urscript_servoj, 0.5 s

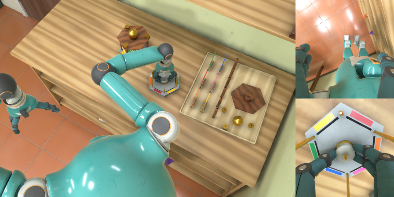R joints 114 1 120 114 96 78 28, 393 -431 44, 0 -1 -100, 51 86 0, 30, tips 0 -24 145, 12 23 146, -12 23 147. L joints 130 72 -58 121 -47 106 -1, 300 146 377, 0 0 -100, 0 -100 0, 126, tips 0 75 145, 12 -74 147, -12 -74 147. Torso joints 437. Base. Camera -225 -51 1257, 41 -19 -89, -47 -88 -3
servoj([1.9954, 0.0211, 2.0981, 1.9893, 1.6697, 1.3539, 0.4964]) # right
rq_move(195) # right
set_thumb([0.000, -0.024, 0.145]) # right
set_index([0.012, 0.023, 0.146]) # right
set_middle([-0.012, 0.023, 0.147]) # right
servoj([2.2773, 1.2492, -1.0142, 2.1062, -0.8176, 1.8494, -0.0207]) # left
rq_move(0) # left
set_thumb([0.000, 0.075, 0.145]) # left
set_index([0.012, -0.074, 0.147]) # left
set_middle([-0.012, -0.074, 0.147]) # left
set_torso([0.437])
set_base([0.000, 0.000, 0.0000])

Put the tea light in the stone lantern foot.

servoj([1.9948, 0.0206, 2.0983, 1.9887, 1.6704, 1.3533, 0.4976]) # right
rq_move(181) # right
set_thumb([0.000, -0.028, 0.145]) # right
set_index([0.012, 0.027, 0.146]) # right
set_middle([-0.012, 0.028, 0.146]) # right
set_base([0.000, 0.000, -0.0004])
